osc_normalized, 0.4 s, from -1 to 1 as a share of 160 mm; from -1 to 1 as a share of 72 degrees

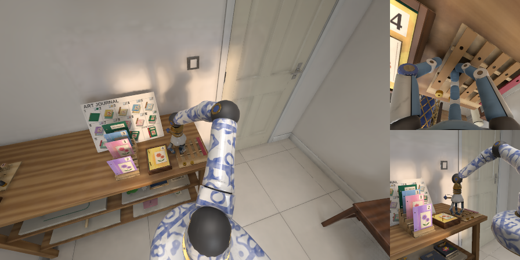R 518 -216 842, 0 -1 -100, -39 -92 1, 20, tips 0 -38 146, 8 4 147, -7 4 147. Base. Camera 3 98 1601, 55 -46 -70, -65 -76 0

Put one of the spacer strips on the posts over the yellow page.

[-0.002, 0.000, -0.004, 0.000, 0.000, 0.000, 0.79, 0.000, 0.017, 0.002, -0.019, -0.012, -0.002, 0.019, -0.009, -0.004, 0.000, 0.000, 0.000]
